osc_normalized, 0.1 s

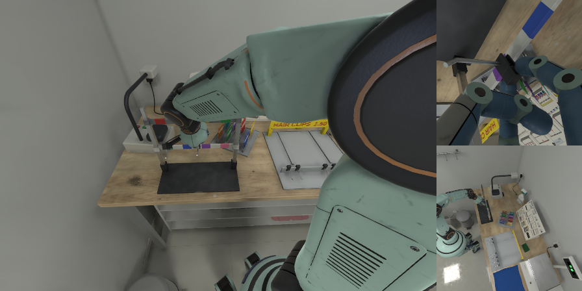R 449 8 211, 38 -24 -89, 80 -40 45, 24, tips 0 29 102, 14 7 148, -14 7 148. Base. Camera 43 167 626, 60 -37 -71, -52 -85 0

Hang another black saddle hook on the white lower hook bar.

[0.077, 0.058, 0.002, -0.009, -0.062, -0.011, 0.87, 0.000, 0.000, 0.000, 0.000, 0.000, 0.000, 0.000, 0.000, 0.000, 0.000, 0.000, 0.000]
